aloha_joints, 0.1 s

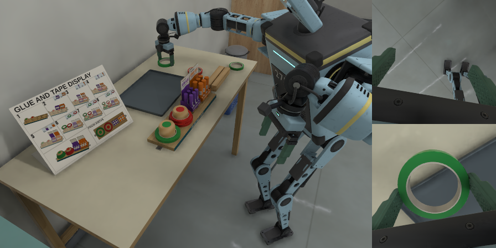R joints 107 69 -94 56 93 -84 -42, 478 -653 91, -2 -1 -100, -48 88 0, 96. L joints 125 73 -77 125 99 -102 -134, 395 341 286, 20 1 -98, -12 -99 -3, 110. Torso joints 456. Base. Camera 779 807 833, -21 -74 -64, -96 29 -3
[2.182, 1.271, -1.351, 2.179, 1.734, -1.786, -2.337, 1.00, 1.874, 1.212, -1.648, 0.984, 1.616, -1.469, -0.725, 0.87, 0.456, 0.000, 0.000, 0.000]

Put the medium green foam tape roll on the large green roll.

[2.179, 1.272, -1.353, 2.179, 1.732, -1.783, -2.338, 1.00, 1.928, 1.127, -1.684, 0.998, 1.623, -1.493, -0.653, 0.87, 0.456, 0.000, 0.000, 0.000]
